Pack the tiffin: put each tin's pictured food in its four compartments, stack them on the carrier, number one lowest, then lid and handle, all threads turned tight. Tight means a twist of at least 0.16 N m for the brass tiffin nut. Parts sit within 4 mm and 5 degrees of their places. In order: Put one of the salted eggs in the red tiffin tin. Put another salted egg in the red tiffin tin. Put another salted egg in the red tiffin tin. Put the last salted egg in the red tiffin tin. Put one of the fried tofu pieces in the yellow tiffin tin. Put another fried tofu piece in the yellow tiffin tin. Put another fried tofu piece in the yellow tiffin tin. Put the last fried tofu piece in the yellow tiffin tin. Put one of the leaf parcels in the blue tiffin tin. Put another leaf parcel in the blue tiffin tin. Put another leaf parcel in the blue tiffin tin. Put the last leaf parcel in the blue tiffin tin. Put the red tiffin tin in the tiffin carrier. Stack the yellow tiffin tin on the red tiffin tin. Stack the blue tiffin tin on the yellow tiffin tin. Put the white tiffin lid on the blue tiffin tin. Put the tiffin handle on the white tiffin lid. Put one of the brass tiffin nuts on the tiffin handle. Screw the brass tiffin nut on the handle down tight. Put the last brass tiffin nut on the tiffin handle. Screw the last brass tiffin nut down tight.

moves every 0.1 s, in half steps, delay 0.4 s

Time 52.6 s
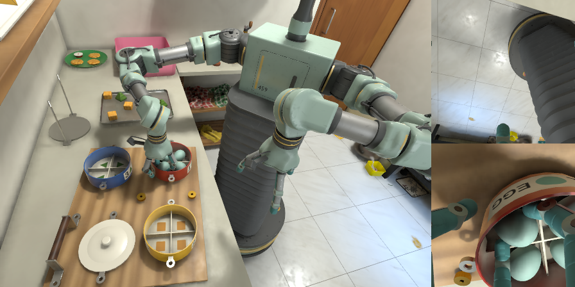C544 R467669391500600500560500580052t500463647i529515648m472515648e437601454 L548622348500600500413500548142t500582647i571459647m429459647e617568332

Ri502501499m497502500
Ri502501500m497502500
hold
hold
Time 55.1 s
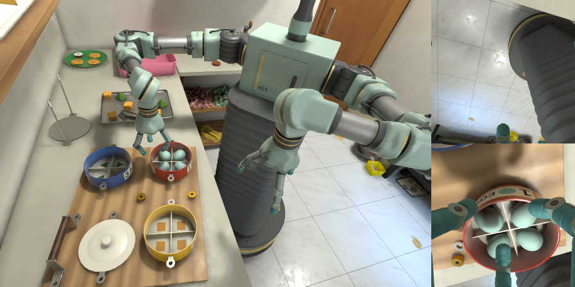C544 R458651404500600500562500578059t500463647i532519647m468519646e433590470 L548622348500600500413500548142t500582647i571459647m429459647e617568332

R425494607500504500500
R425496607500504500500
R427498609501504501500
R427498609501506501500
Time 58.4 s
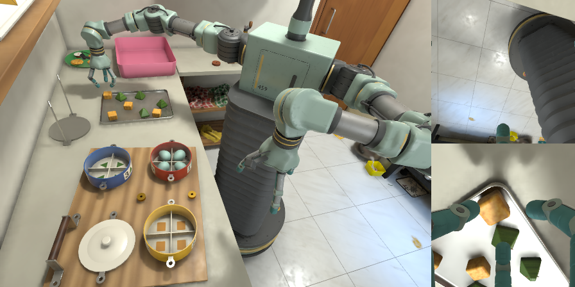C544 R380664515500600500573500568053t500465646i530517646m470517646e447584525 L548622348500600500413500548142t500582647i571459647m429459647e617568332

hold
hold
hold
hold
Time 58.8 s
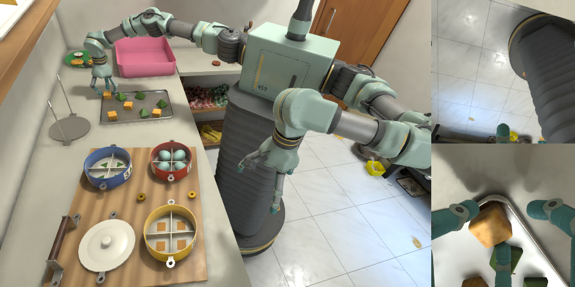C544 R380673515500600500574500568055t500464646i530518646m469518647e445586521 L548622348500600500413500549142t500582647i571459647m429459647e617568332

R504496499
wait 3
Rt500503501m502499501
hold
hold
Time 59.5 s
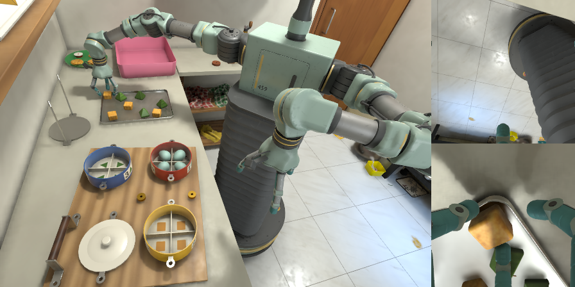C544 R380673515500600500573500568055t500464646i530518646m469518647e445586521 L548622348500600500413500548142t500582647i571459647m429459647e617568332

Rt500504500m502499501
Rt500505500
Rm502499501
Rm503498500
Rm503498500
Rt500500499m504498499
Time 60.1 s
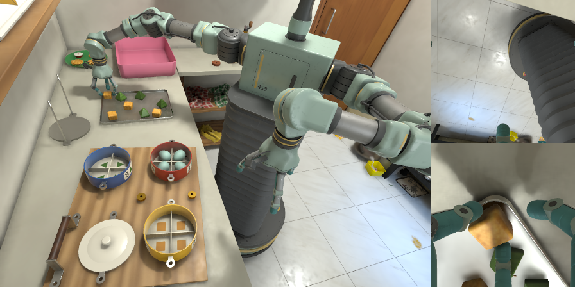C544 R380673515500600500573500568050t500470647i530518646m471517648e445586521 L548622348500600500413500548142t500582647i571459647m429459647e617568332

Rm504497499
hold
Rt500501499
Rt500502499
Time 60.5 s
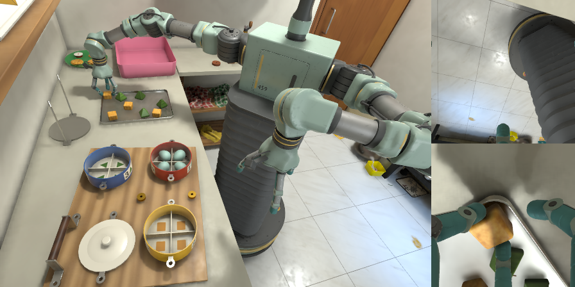C544 R380673515500600500573500568047t500471647i530518646m473516649e445586521 L548622348500600500413500548142t500582647i571459647m429459647e617568332

R504494499t500503499
R504488499t500504500
R504476502
R504454502
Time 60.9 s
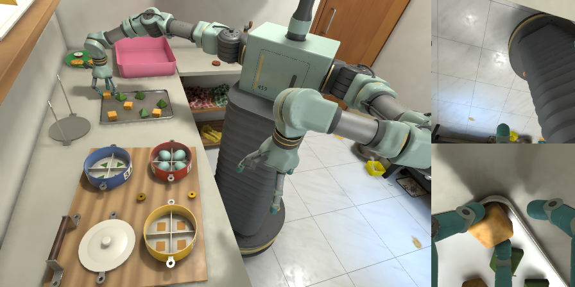C544 R380673515500600500573500568047t500471646i530518646m475515648e445586521 L548622348500600500413500549142t500582647i571459647m429459647e617568332

R506432497
R512416486
R521414469499496499500e518488527
R534428446499494499500
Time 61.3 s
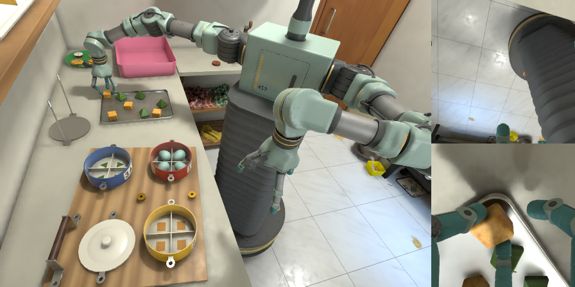C544 R380671515500600500573500568045t500473647i530518646m475515648e446586522 L548622348500600500413500548142t500582647i571459647m429459647e617568332

R544448422500490500500
R555468401500488500500
R562480388500488500500
R566486384499488499500
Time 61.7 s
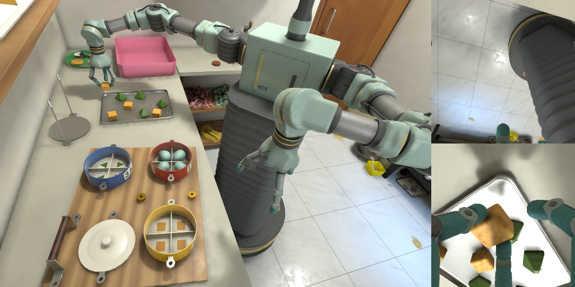C544 R382657511500600500573500569045t500473647i530518646m475515648e449583527 L548622348500600500413500548142t500582647i571459647m429459647e617568332

R566488384500488500500
R566488384500486500500
R566488384500486500500
R566490384499486499500
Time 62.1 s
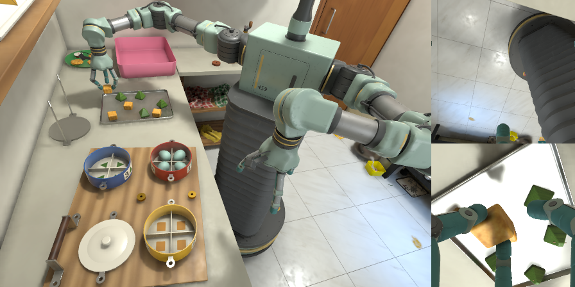C544 R392652493500600500568500574045t500473647i530518646m475515648e451581530 L548622348500600500413500548142t500582647i571459647m429459647e617568332

R566490384499488499500
R566492384499488499500
R566494384500486500500
R566494384500486500500
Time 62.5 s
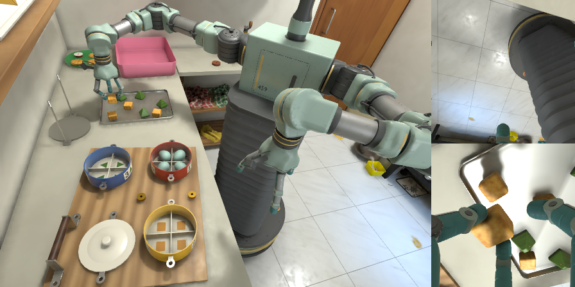C544 R405650469499600500560500580045t500473647i530518646m475515648e448582525 L548622348500600500413500548142t500582647i571459647m429459647e617568332

R566496384499486499500
R566494384499488499500e464512407
R565496386499486499500e466508400
R564494384499486501500
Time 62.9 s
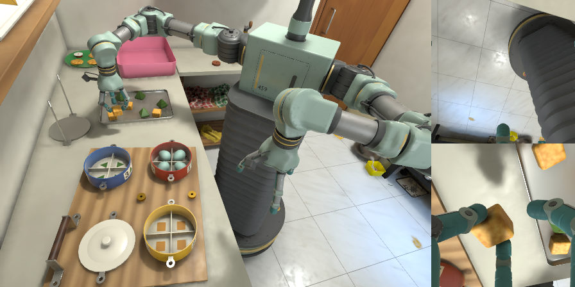C544 R416649448500600500553500584045t500473647i530518646m475515648e441584514 L548622348500600500413500549142t500582647i571459647m429459647e617568332

R566496384499486501500
R566494384500488500500
R566496384500488500500
R565496386500488500500
